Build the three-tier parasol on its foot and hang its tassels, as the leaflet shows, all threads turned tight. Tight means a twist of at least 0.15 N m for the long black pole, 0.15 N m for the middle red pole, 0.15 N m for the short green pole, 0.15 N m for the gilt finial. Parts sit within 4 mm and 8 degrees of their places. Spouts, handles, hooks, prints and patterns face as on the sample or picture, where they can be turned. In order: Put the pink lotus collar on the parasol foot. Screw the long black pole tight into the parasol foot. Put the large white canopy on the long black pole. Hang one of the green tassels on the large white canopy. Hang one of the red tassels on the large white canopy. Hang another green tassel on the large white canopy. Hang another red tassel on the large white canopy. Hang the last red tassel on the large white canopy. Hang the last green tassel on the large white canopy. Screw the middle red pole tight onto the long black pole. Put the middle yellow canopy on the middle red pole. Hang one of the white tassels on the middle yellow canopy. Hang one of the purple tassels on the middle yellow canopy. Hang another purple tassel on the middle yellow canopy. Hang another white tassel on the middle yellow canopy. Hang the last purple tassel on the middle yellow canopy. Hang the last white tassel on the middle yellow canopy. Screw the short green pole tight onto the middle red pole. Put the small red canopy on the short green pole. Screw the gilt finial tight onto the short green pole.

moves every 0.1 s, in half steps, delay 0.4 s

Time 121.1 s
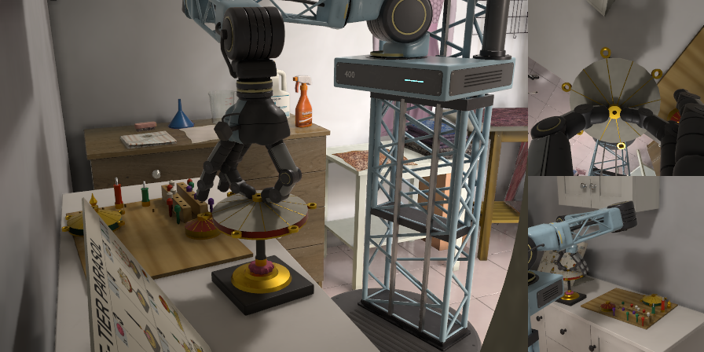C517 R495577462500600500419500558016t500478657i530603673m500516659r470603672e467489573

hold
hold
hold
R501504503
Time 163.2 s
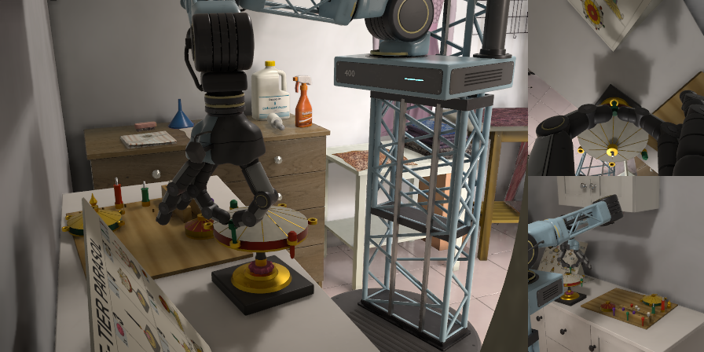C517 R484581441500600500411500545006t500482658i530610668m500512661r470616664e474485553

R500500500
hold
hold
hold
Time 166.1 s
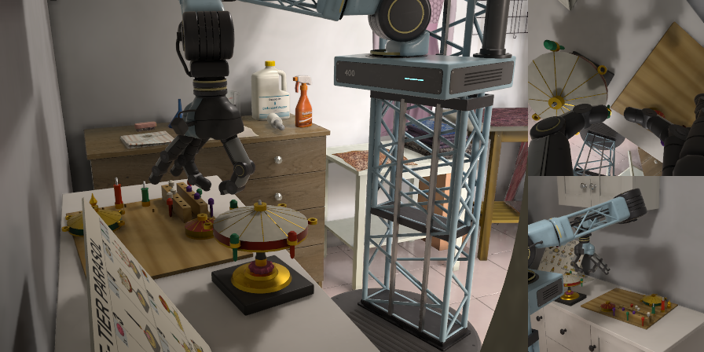C517 R474579480500600499417500556023t500476658i530624657m500522660r470625657e466476591

R472524610501510498500e513496594
R471524607503510499500e515500593
R471524607502510501500e519502595
R472524610500508500500e523502595
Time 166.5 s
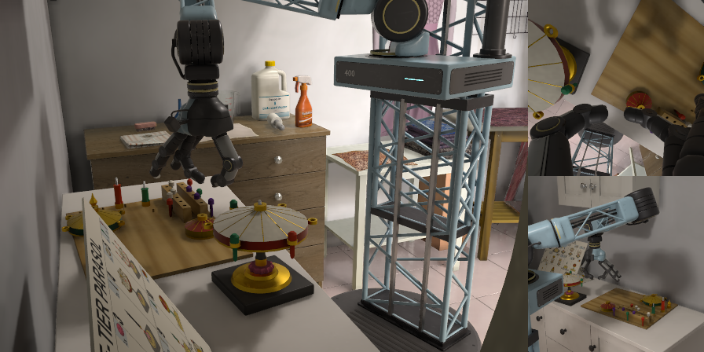C517 R467583506500600499421501562023t500476658i530624657m500522660r470625657e466474617

R472524610500508500500e528500595
R473524608500510500500e531504590
R471524607503510499500e532502583
R471524607503510499500e535502583
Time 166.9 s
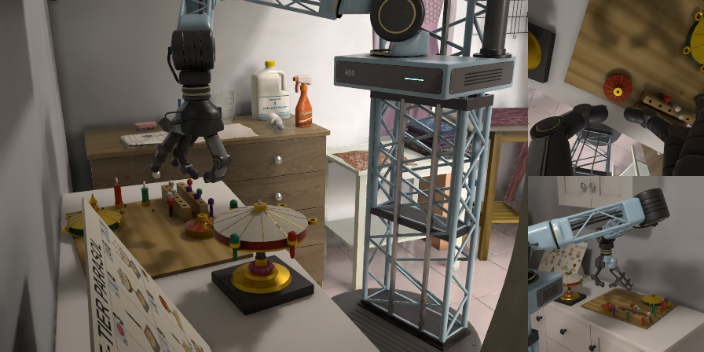C517 R462588525500600500425500566023t500476658i530624657m500522660r470625657e469475632

R471524607500510500500e538500580
R473524608500510500500e541502579
R472522610500508500500e545500577
R472522606502508501500e543506571
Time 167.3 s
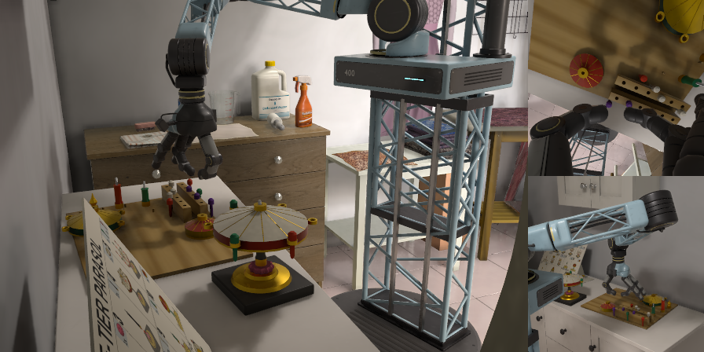C517 R457593547500600500430501571023t500476658i530624657m500522660r470625657e475475651

R473524599502508501500e541506563
R480526578502506501500e530510546
R488530548500504500500
R496526520
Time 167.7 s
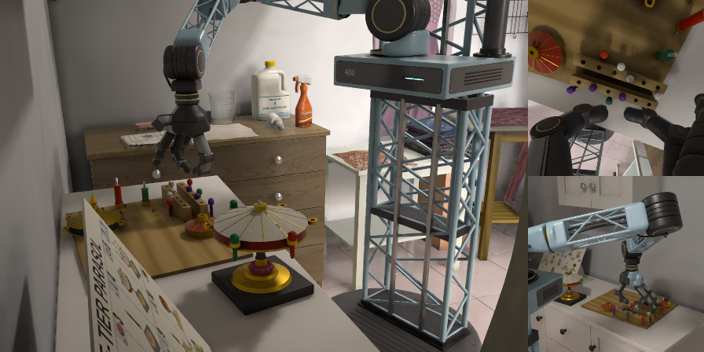C517 R451598569501600499434501575023t500476658i530624657m500522660r470625657e483476667

R497514505502502501500
hold
R501498498
hold
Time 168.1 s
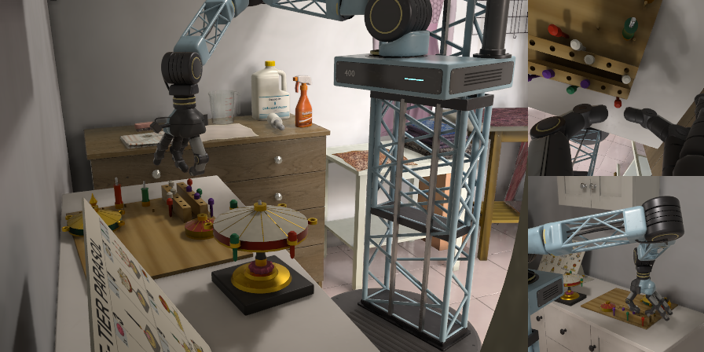C517 R447603585501600499438501578023t500476658i530624657m500522660r470625657e490478677

hold
hold
hold
R501514498
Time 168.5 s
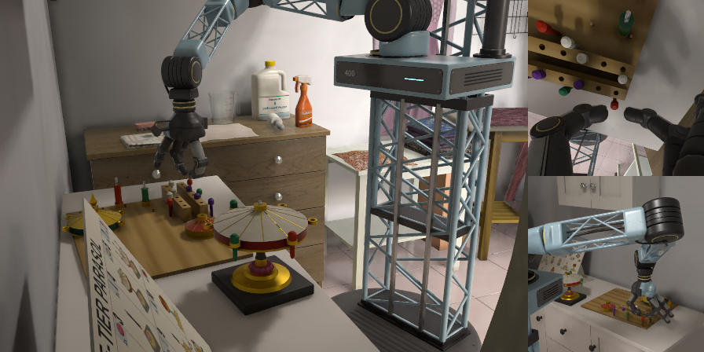C517 R447605586500600500438500579023t500476658i530624657m500522660r470625657e490479677

R501528498
R501534498e492526498
R500528500e494526499
R500516500
R500506500
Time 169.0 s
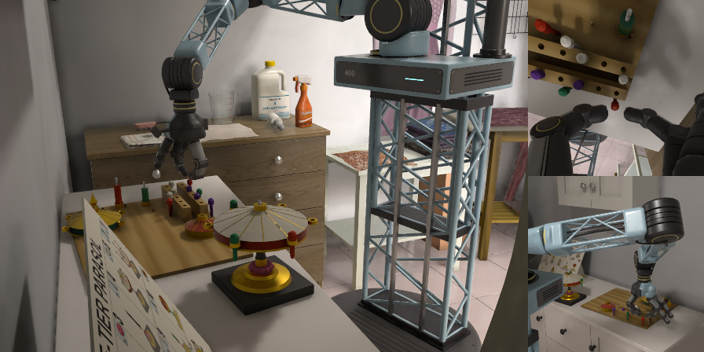C517 R447606586500600500438500579023t500476658i530624657m500522660r470625657e489479677

hold
Rt500502500m500499500
Rt500505500m500495500
hold
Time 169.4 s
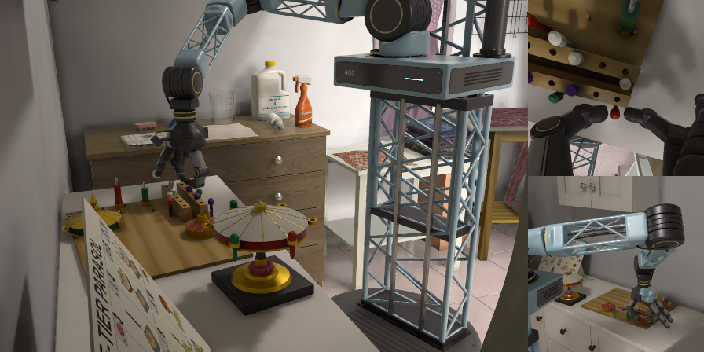C517 R447611586500600500438500579023t500476658i530624657m500522660r470625657e488483676

Rt500504500m500495500
Rt500503500m500495500
Rt500503500m500495500
Rt500499500m500499500
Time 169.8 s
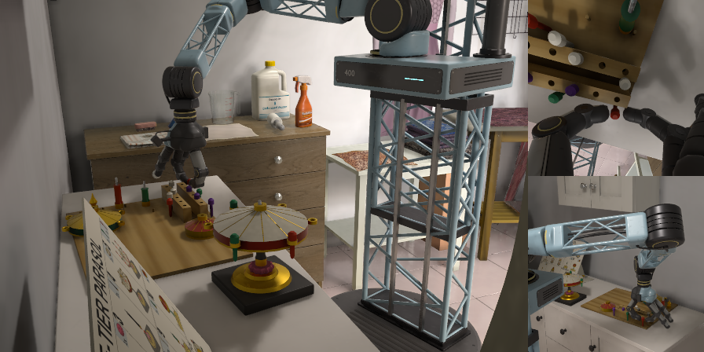C517 R447611586500600500438500579017t500479658i530624657m500519660r470625657e488483676

Rt500500498i500499502m500497498r500497503
Ri500497503m500498498r500493506
Rt500502499i500494505m500497499r500493506
Ri500493506r500494504
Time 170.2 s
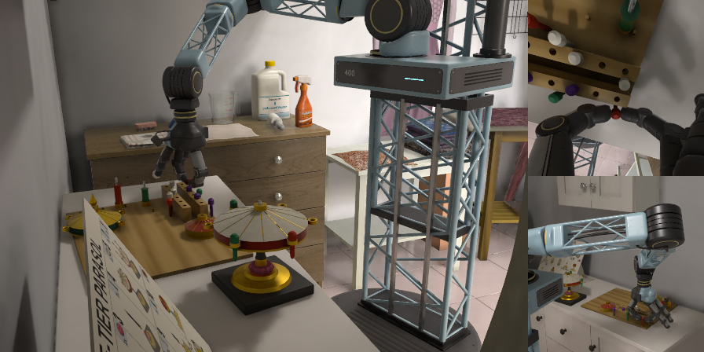C517 R447611586500600500439500579012t500481658i530624657m500516661r470625657e488483676

Ri500492506r500495504
Ri500492506m500497499r500494504
Rr500495504
hold
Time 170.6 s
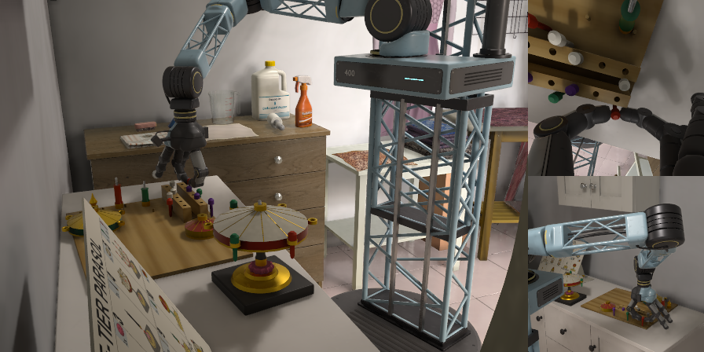C517 R447611586500600500438500579012t500481657i530620661m500515660r470619662e488483676

R500498500
R500490500
R500478500
R500462500
